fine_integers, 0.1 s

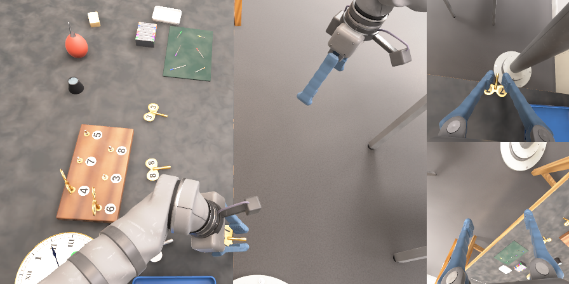R 563 -162 189, 0 0 -100, -41 91 0, 124. L 343 112 24, -25 -51 -82, -90 43 1, 20. Camera 275 297 702, 39 -29 -87, -40 -91 13
56253,-16231,18949,-6665,30690,9,12400,34314,11193,2357,13869,-21913,4248,2000

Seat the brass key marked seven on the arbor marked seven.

56260,-16234,18952,-6665,30696,-1,12400,34253,10902,2331,13015,-20593,5227,2000
